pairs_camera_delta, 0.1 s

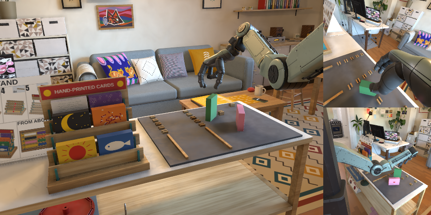R 214 -103 1123, -16 99 4, -75 -15 64, 46, tips 20 24 149, 30 89 150, 8 88 150, -13 48 80. Base. Camera 469, -4 -94 -35

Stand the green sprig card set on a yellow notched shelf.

position x=+16 y=+16 z=+2 rotation rx=-2.2 ry=-9.1 rz=+1.6 grip=-1 thumb thumb_x=+0 thumb_y=-2 thumb_z=+0 index index_x=+0 index_y=-1 index_z=+0 middle middle_x=+0 middle_y=-2 middle_z=+0 ring ring_x=+0 ring_y=+0 ring_z=+0 | base forward=+0 left=+0 turn_left=+0.0
